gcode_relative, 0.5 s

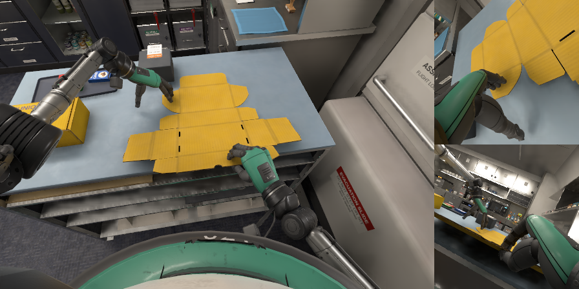R 348 -14 75, 55 53 -64, 63 24 74, 0, tips 15 34 123, 18 47 122, 6 48 124, -10 42 56, -22 42 51. L 586 261 22, -3 10 -99, -40 91 10, 96, tips 15 10 124, 21 -104 125, 2 -105 125, -13 -105 122, -28 -103 103. Base. Head 4 56. Camera 80 3 557, 54 4 -84, 7 -100 0

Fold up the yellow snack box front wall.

T1 G91 G1 X75.8 Y14.3 Z75.9 A-0.3 B20.2 C-5.0 S0.0
T1 M100 (thumb) -1.0 -0.5 0.2
T2 G91 G1 X0.0 Y0.0 Z0.0 A0.0 B0.0 C0.0 S95.6
T2 M100 (middle) 1.7 1.7 1.0
